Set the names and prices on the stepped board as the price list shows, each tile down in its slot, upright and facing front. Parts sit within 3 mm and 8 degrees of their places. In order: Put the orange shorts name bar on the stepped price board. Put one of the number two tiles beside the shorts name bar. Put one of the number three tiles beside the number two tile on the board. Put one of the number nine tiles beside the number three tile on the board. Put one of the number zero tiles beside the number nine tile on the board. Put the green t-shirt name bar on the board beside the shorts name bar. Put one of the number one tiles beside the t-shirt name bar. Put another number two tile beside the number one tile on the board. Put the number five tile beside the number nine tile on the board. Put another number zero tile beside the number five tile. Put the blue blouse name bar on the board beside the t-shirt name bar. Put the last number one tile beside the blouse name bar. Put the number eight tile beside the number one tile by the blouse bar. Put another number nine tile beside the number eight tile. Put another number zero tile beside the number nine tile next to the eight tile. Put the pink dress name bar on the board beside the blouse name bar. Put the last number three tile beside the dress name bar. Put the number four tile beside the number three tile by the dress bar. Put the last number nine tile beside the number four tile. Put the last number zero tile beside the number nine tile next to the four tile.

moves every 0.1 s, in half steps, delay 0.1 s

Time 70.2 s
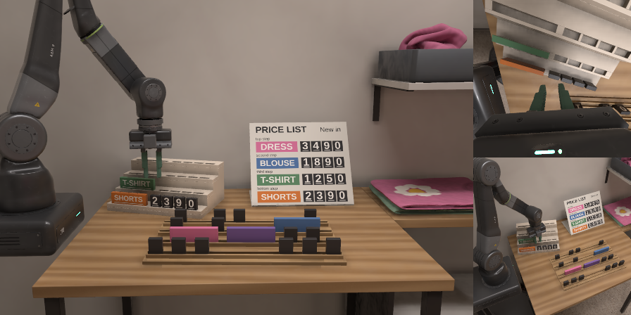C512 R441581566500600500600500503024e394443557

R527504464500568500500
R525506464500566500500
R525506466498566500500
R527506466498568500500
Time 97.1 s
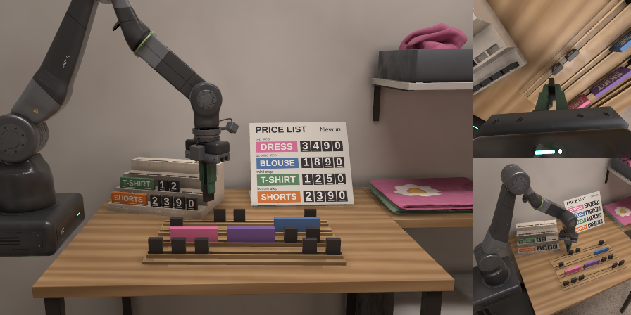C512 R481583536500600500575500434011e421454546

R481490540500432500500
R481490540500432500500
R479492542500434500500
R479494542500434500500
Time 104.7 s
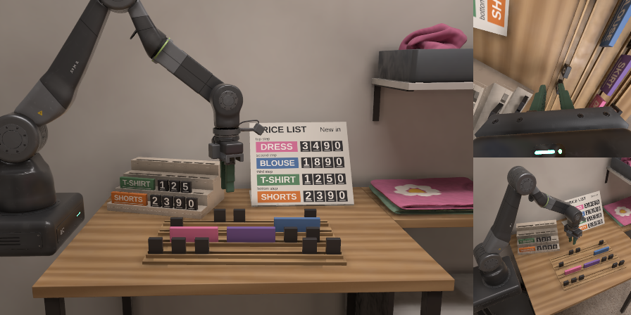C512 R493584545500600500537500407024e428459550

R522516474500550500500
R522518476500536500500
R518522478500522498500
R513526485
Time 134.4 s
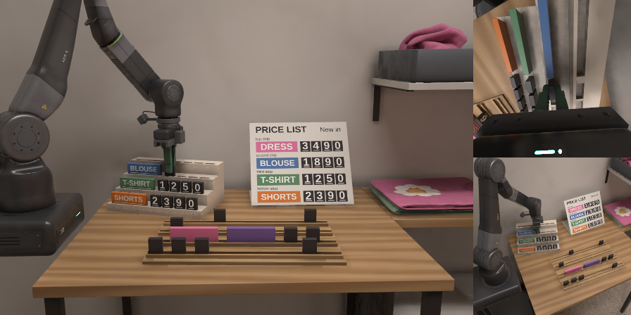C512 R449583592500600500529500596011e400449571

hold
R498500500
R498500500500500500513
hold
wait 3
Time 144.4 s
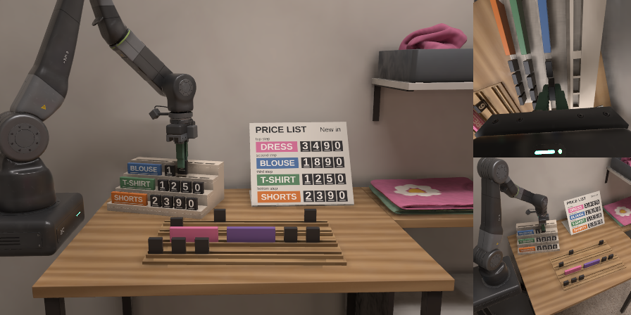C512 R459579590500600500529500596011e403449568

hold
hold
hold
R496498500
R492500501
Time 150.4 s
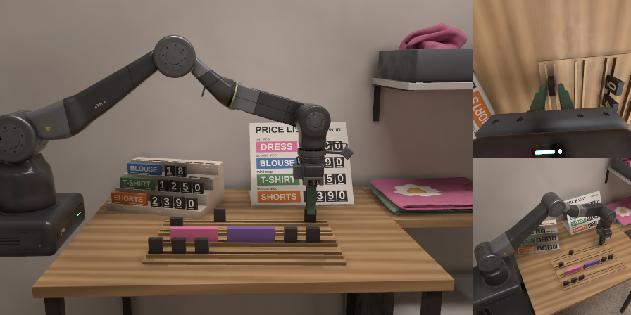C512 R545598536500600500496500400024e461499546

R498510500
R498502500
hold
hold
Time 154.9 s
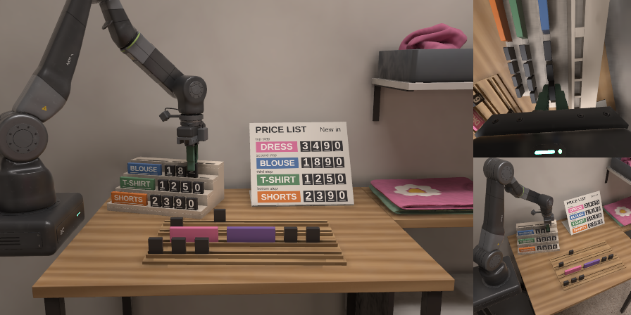C512 R466581587500600500529500596011e408452569

R498512498
R498510498
R500506498
hold
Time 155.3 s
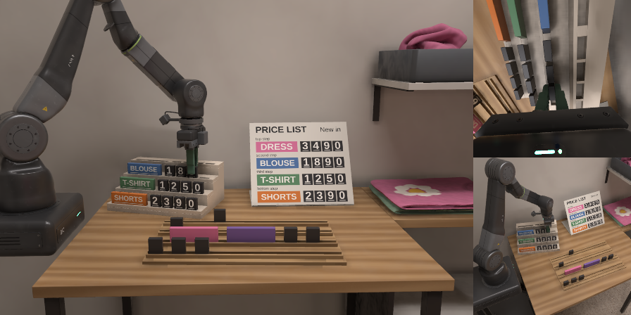C512 R466583587500600500529500596011e410453569

hold
R498498498
hold
hold
hold
R500500500500500500513
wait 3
R498498498
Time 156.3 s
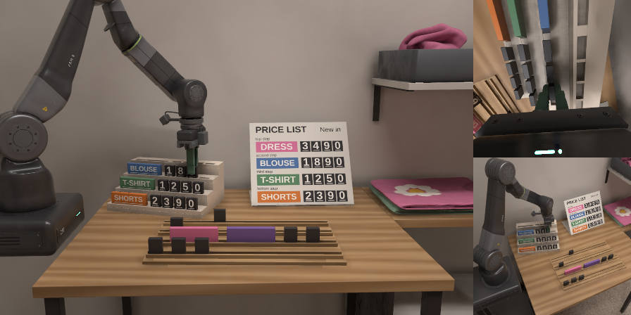C512 R466583587499600500529500596011e410453570

hold
R498490498
R498472498
R499456492500504498500
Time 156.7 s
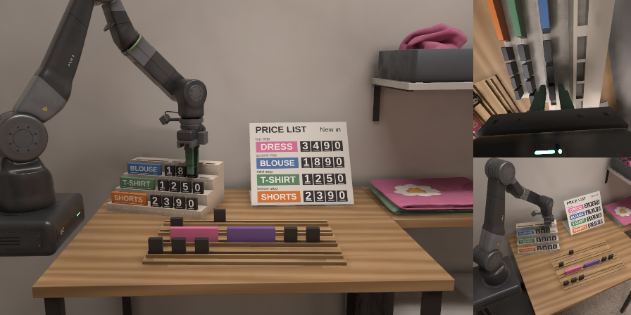C512 R466582587500600500529500596024e410452569

R500448474500514498500
R498450454500526500500
R497464438500540500500
R498478430500554500500
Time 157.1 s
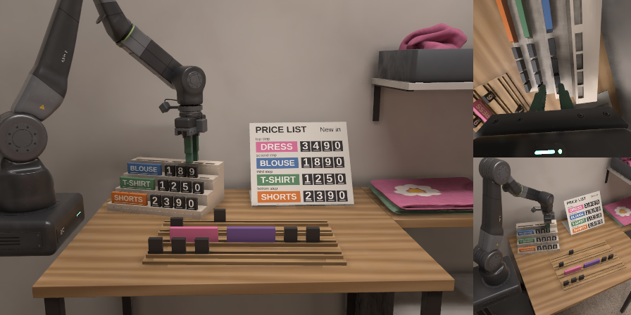C512 R467573584500600500536500593024e404448563

R500488428500562500500
R500494426500566500500
R498498426500568500500
R498500426500568500500
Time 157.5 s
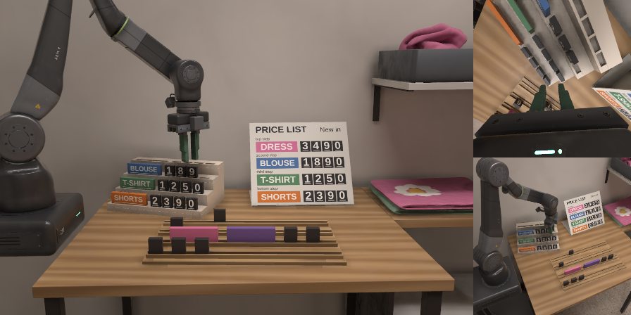C512 R467569567500600500575500566024e401445556

R498502424500566500500
R500506426498566500500
R500508426498568500500
R500508426500568500500
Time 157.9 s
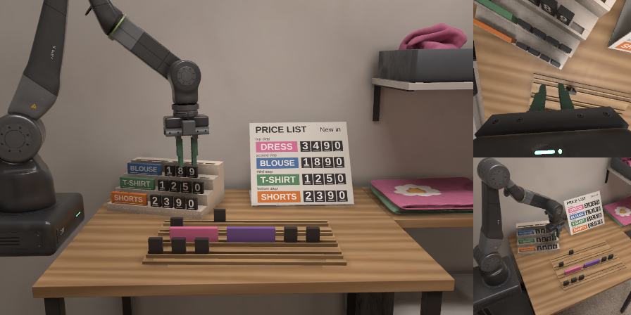C512 R466570553500600501596499527024e402445550

R498508426500568500500
R498512428500566500500
R498514428498566500500
R500514428498568500500
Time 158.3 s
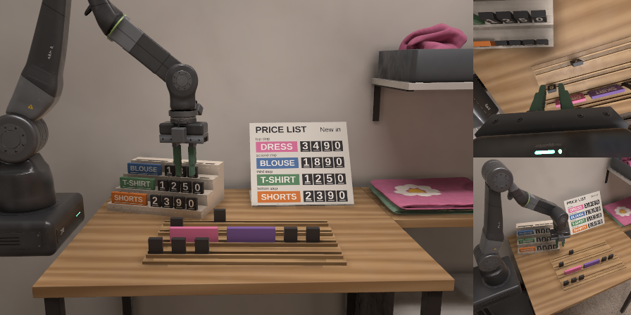C512 R467572537500600501597500476024e404445544

R500514428500568500500
R498516428500568500500
R498518428500566500500
R498520430498566500500
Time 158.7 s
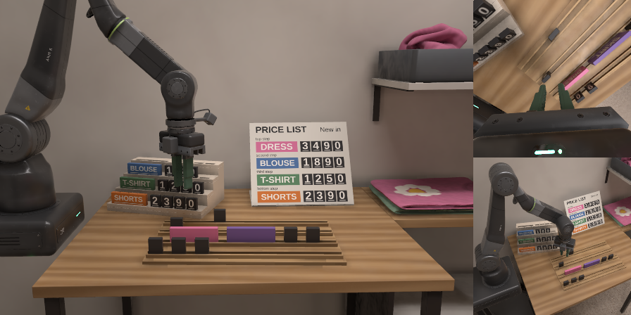C512 R467576519500600501569500427024e408447537

R498522430498568500500
R500524432500566500500
R498526432500558500500
R499530436498548500500
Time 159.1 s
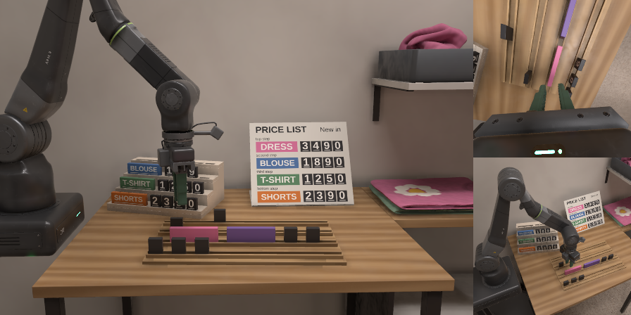C512 R467581504500600501525501403024e414450530

R499538440498536500500
R498542450500522500500
R498538470
R499528488498502498500
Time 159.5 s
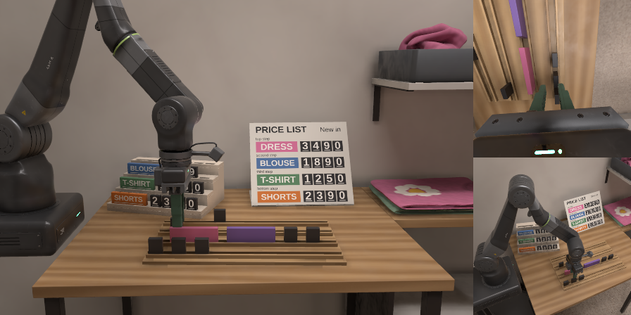C512 R467589491499600501497501400024e421456522

R498514498
hold
hold
hold
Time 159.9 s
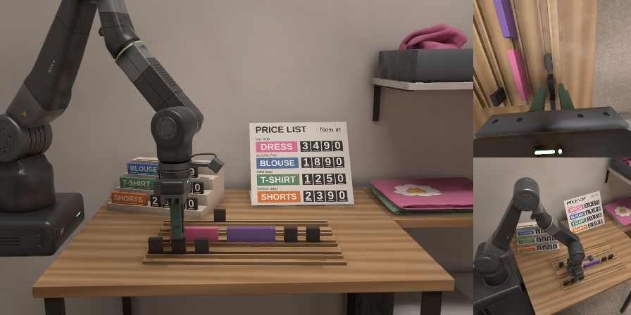C512 R467593489500600500496500400024e424458520

hold
hold
R498498504
hold
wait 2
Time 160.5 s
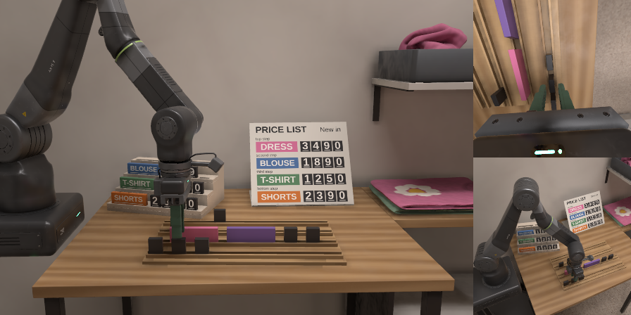C512 R467593489500600500496500400024e424458520

R498516500
R498534500
R498534502
R498522502500500500476
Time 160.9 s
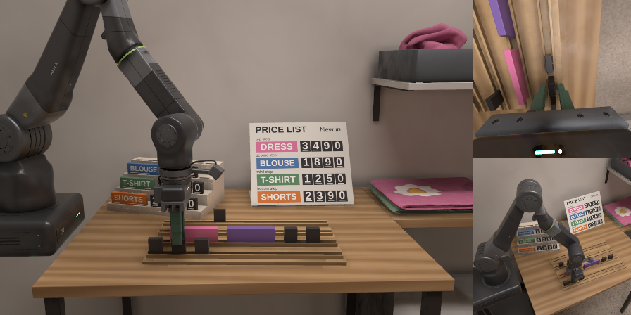C512 R467598489500600500496500400024e426460519

R498510502
R498502500
hold
hold
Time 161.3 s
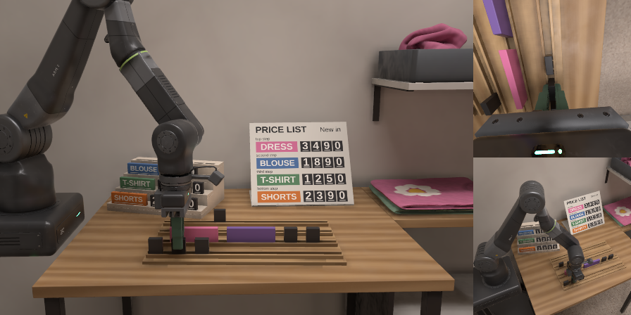C512 R467600489500600500496500400011e429462519

hold
R498496502
R498480502
R498462504500498500500
R499448516500490500500
R501446532500478500500
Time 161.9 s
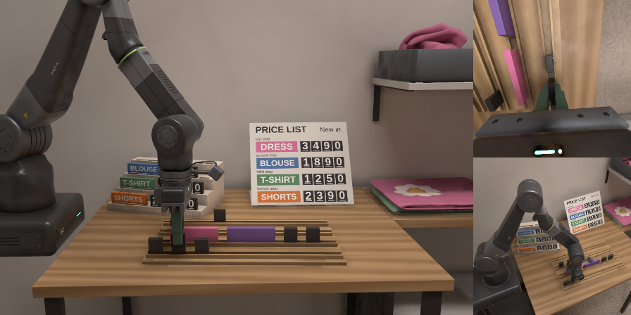C512 R467596490500600500497500400011e426459520

R504452550500464500500
R505462560500450500500
R503470566500440500500
R504474568502434500500
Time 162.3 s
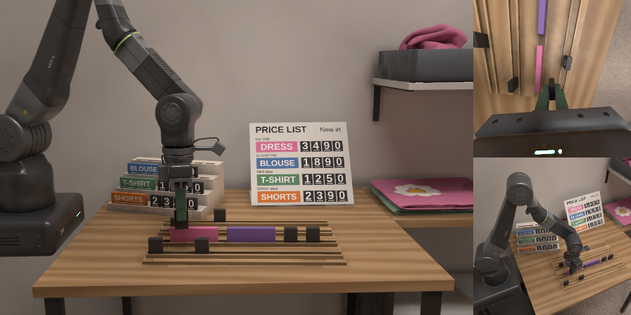C512 R468586499500600500522500403011e419453527

R506478570502432500500
R506480570500432500500
R506480570500434500500
R504482570500434500500
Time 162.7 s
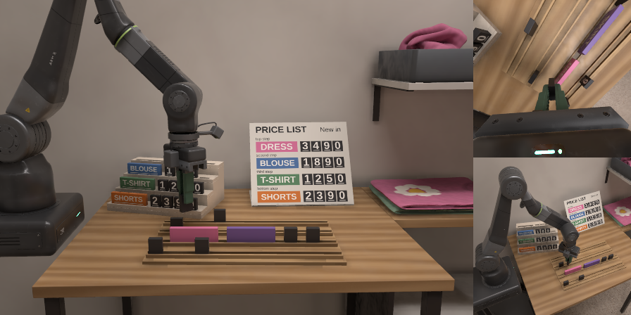C512 R469581514500600500567500426011e415450535

R504484570500432500500
R504486572502432500500
R506486572502434500500
R506488570500434500500
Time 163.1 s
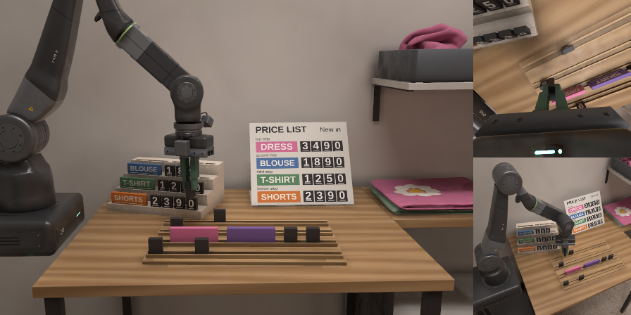C512 R470578527500600500592500462011e412449542

R506488570500432500500
R506488570502432500500
R506490570502432500500
R506492572500432500500
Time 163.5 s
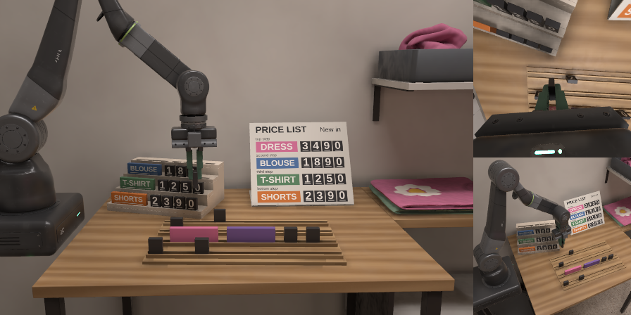C512 R472575544500600500598500518011e410448549

R506492572500434500500
R504494570502434500500
R506496570502432500500
R506498570500434500500
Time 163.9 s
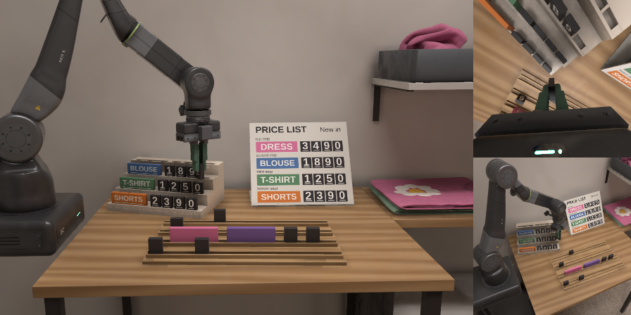C512 R474574558500600499581501558011e409449555

R506498572500440500500
R504502570502446500500
R505508566502460500500
R505516560502474500500
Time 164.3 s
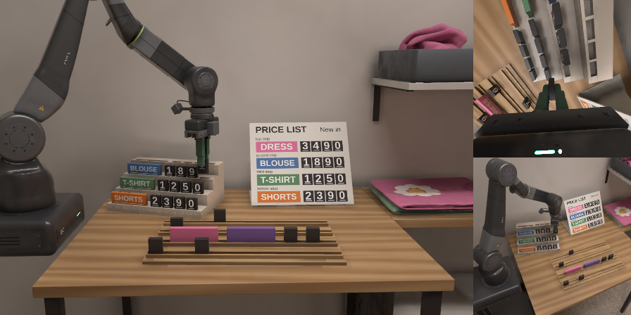C512 R475574574500600499545501589011e410451562

R503518540502488498500
R499520516
R498512500500500500500
hold
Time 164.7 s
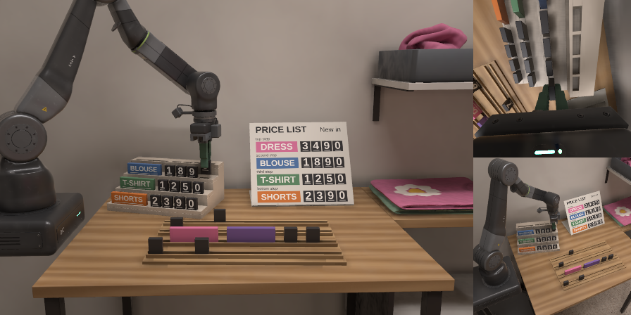C512 R476578584500600500529500596011e413453567

R498498498
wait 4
R498498496
hold
hold
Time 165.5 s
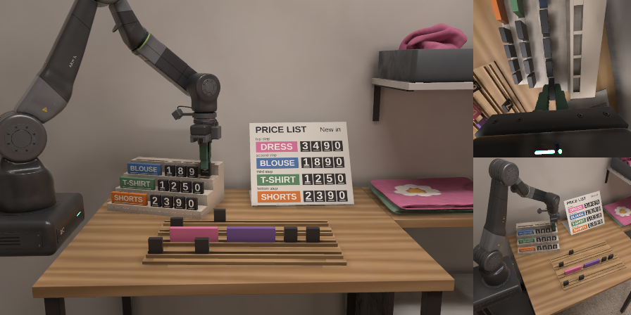C512 R476579584500600500529500596011e413454567

hold
R496500500
R492500501
R490502501
R494506500
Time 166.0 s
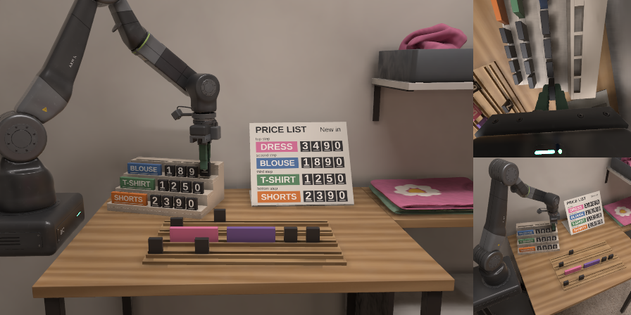C512 R476579584500600500529500596011e413454567

R498510498
R498510498
R498510498
R498510500
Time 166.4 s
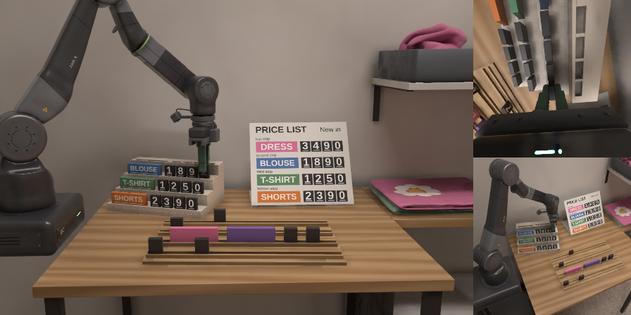C512 R475581584500600500529500596011e414454568

R498508500
R498504498
hold
hold
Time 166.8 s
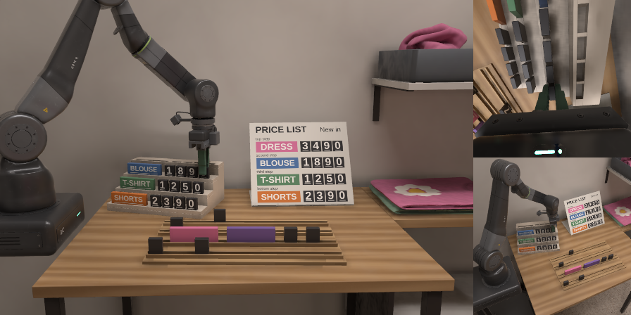C512 R475583584500600500529500596011e415455569

R498500498500500500513
hold
hold
hold
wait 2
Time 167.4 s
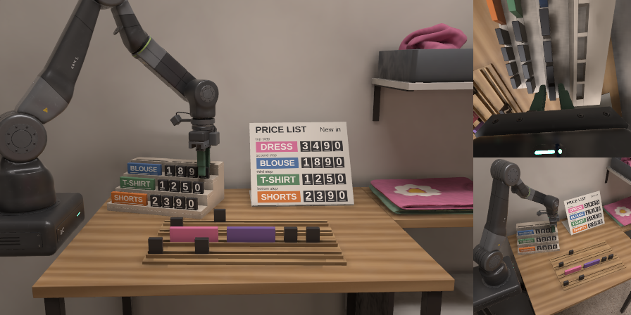C512 R475583584500600500529500596024e415455569

R500486498
R500466498
R497454490500506498500
R496454474500516500500
R497464458500528500500
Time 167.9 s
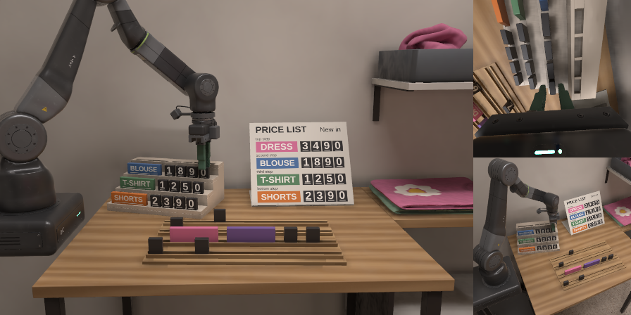C512 R475577584500600500531500595024e412453567

R500476448500544500500
R497486442500556500500
R497492438500562500500
R497496438500566500500
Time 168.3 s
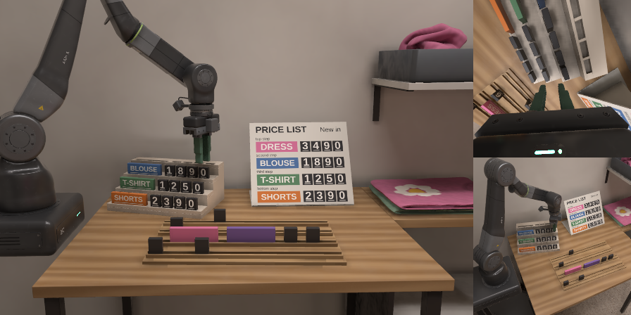C512 R475572573500600500558500581024e408449560

R497498440500568500500
R497502440500568500500
R497502440500568500500
R499504440500568500500
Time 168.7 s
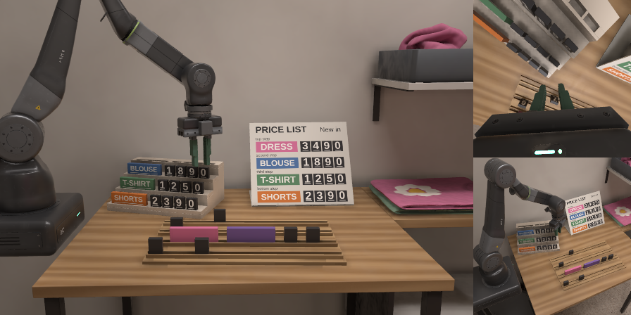C512 R474572560500600500590500543024e408448555

R497506440500566500500
R497508440498566500500
R497508440498568500500
R497510440500568500500
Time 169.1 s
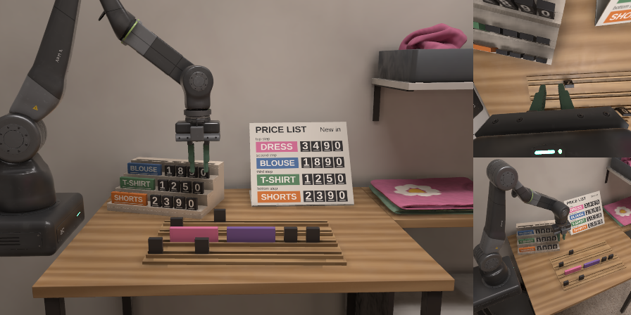C512 R474573547500600500600500493024e409448549

R497510440500568500500
R497512442500568500500
R497514442500566500500
R497514442500566500500
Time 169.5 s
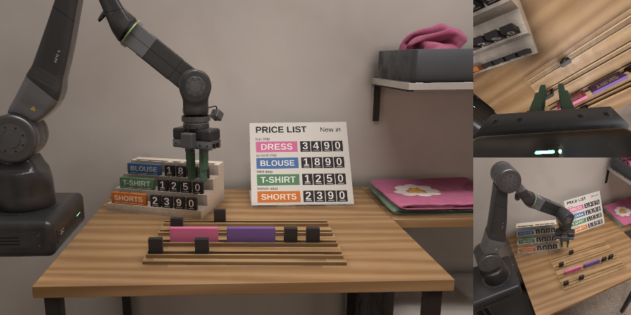C512 R474575535500600501583500445024e412449544

R497516442498568500500
R497518444498568500500
R497518444500568500500
R497522444500564500500
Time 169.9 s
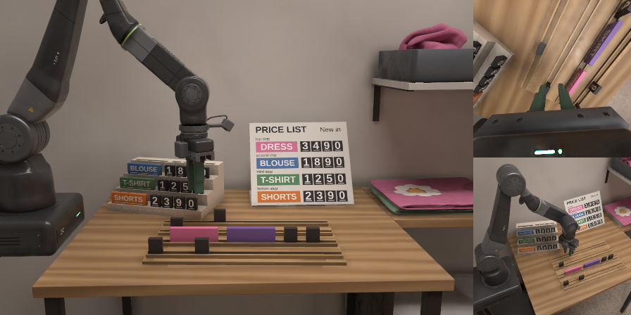C512 R474579524500600500552500414024e415451539

R498524446500558500500
R498528450500546500500
R498534454498532500500
R497538466498518500500
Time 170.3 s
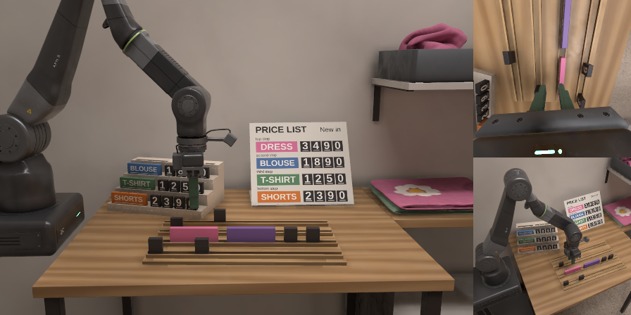C512 R474585510500600501505501400024e420454533

R496536480500508500500
R497526492
hold
hold
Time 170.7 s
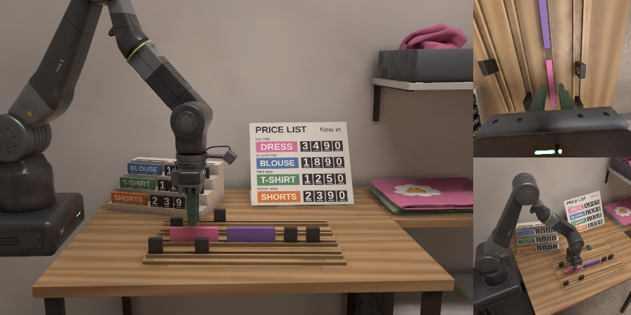C512 R474592505499600501496501400024e426458529

hold
R498500500
hold
R498500502
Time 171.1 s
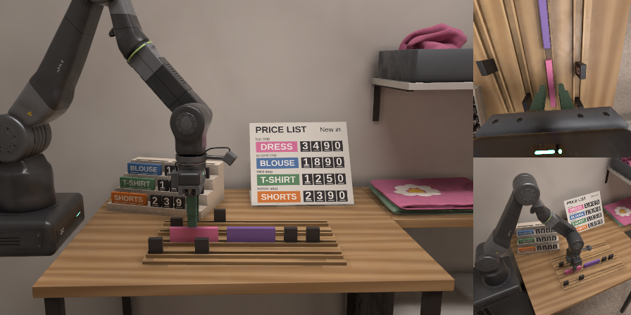C512 R474593505500600500496500400024e426458529

hold
R498500502
hold
hold
R498516500
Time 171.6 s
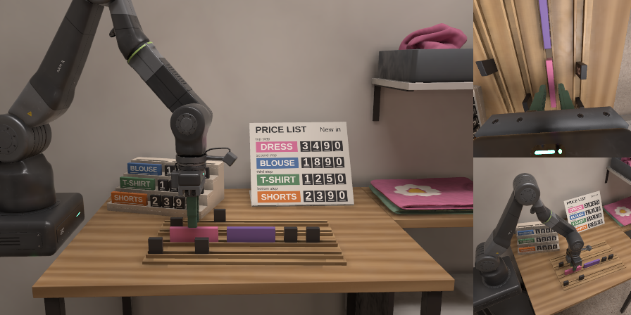C512 R474593505500600500496500400024e427458529

R498532500
R498534502
R498522502500500498476
R498510500
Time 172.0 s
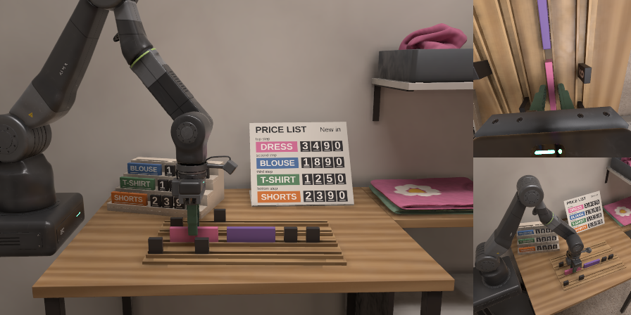C512 R474598505499600500496500400024e430461529

hold
hold
R498496500
R498480502
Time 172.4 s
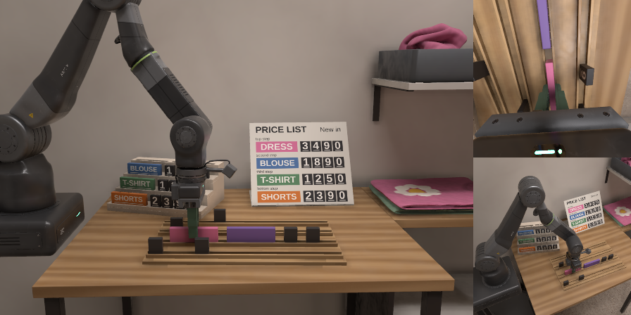C512 R474600505500600500496500400011e431462529

R496462504500498500500
R492446521500490500500
R483438540500478500500
R477442558498464500500
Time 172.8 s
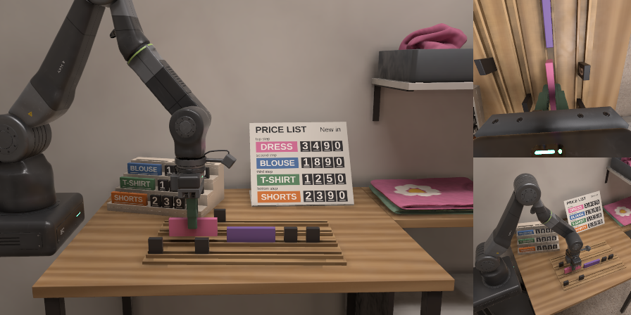C512 R473593507500600501499501400011e426458530

R472454569500450500500
R472462573500440500500
R470466575500434500500
R470470577500432502500
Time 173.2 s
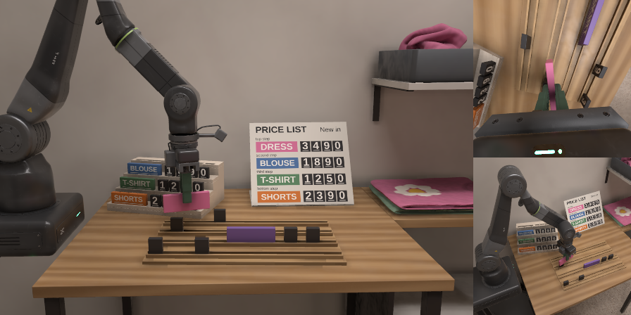C512 R468582521501600500534500406011e414450538

R470472577500432502500
R470472577502434500500
R468474577502434500500
R468476577500432500500
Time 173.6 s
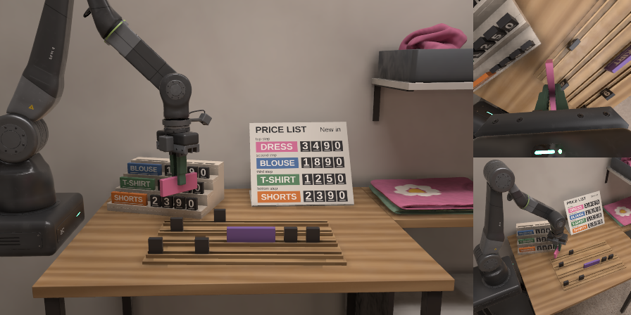C512 R462577535500600499571500430011e404445545

R468478579500432500500
R468478579502432500500
R468480577502434502500
R468482579500434502500
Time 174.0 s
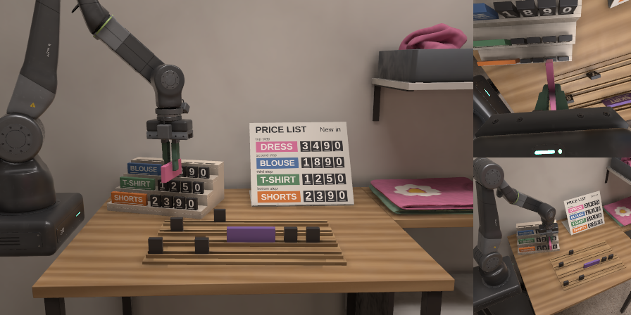C512 R455571555501600500598499480011e394443550

R470482579500432500500
R468484579502432500500
R468484579502434500500
R471486581502434500500
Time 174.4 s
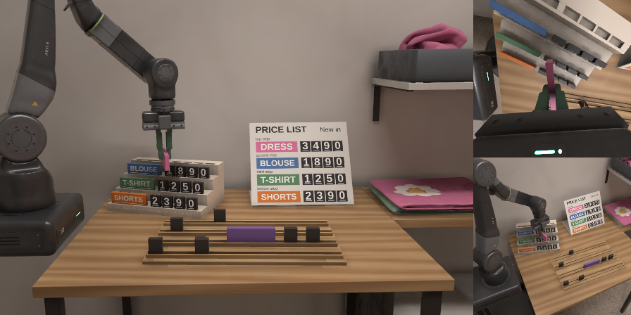C512 R449568569500600499597500524011e388441554

R471488581502432500500
R470490579500432502500
R470492579500434502500
R469498581502440500500
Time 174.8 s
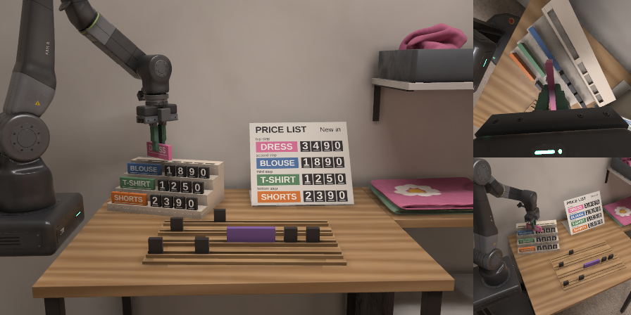C512 R442565589500600499568500573011e384441558

R470502579502448500500
R474512570502460500500
R479522556500474500500
R489524533500488500500
